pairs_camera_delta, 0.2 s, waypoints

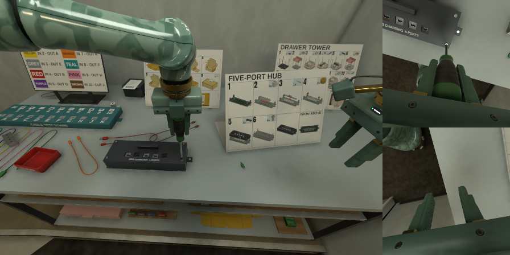R 327 52 307, 1 74 67, 6 -67 74, 39. L -32 7 407, 0 74 68, 100 -2 3, 29. Base. Camera 476, 0 -74 -68

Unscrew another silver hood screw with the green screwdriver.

R: position x=-1 y=+0 z=+0 rotation rx=-0.2 ry=-0.3 rz=+0.4 | L: position x=+0 y=-6 z=-5 rotation rx=+0.0 ry=+0.2 rz=+0.2 grip=-10 | base forward=+0 left=+0 turn_left=+0.0
